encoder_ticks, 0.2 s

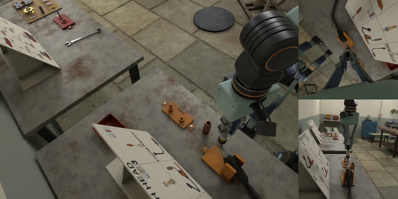R joints -15 37 -52 85 29 74 76, 530 -176 211, -1 1 -100, 89 -45 -1, 10. Torso joints 352. Camera 812 -141 699, -38 -43 -82, -66 75 -8
1881,2464,1457,3009,2379,2890,2918,10,352

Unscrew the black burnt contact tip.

1895,2454,1479,3011,2368,2885,2834,0,352
